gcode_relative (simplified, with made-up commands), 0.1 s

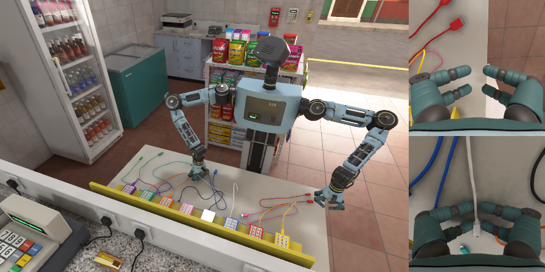R 286 -294 -8, 0 0 -100, 86 -50 0, 9, tips 19 -12 108, 19 13 108, -19 13 108, -19 -13 108. L 314 390 95, 0 0 -100, 5 100 0, 16, tips 19 16 109, 19 -16 109, -19 -16 109, -19 16 109. Base. Camera 1124 64 1013, -74 -29 -61, -36 93 0

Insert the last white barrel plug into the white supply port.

T1 G91 G1 X0.0 Y0.0 Z0.0 A0.0 B0.0 C0.0 S1.7
T1 M100 (thumb) 0.0 1.2 0.1
T1 M100 (index) 0.0 -1.1 0.1
T1 M100 (middle) 0.0 1.8 0.1
T1 M100 (ring) 0.0 -1.8 0.1
T2 G91 G1 X0.0 Y0.0 Z0.0 A0.0 B0.0 C0.0 S15.8
